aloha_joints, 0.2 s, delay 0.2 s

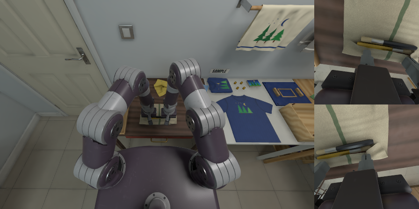R joints -20 54 7 112 -7 6 28, 392 -73 826, 0 -1 -100, -2 -100 1, 2. L joints -22 38 38 90 -1 12 22, 396 53 826, 2 0 -100, -1 -100 0, 0. Torso joints 754. Base. Head 0 57. Camera 13 0 1616, 54 0 -84, 0 -100 0
[-0.388, 0.666, 0.663, 1.579, -0.014, 0.215, 0.390, 0.00, -0.345, 0.949, 0.120, 1.961, -0.123, 0.110, 0.488, 0.02, 0.754, 0.000, 0.000, 0.000, 0.002, 1.001]

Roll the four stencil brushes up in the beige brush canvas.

[-0.390, 0.678, 0.669, 1.574, -0.015, 0.203, 0.393, 0.00, -0.344, 0.962, 0.123, 1.950, -0.126, 0.105, 0.491, 0.00, 0.754, 0.000, 0.000, 0.000, 0.003, 1.001]
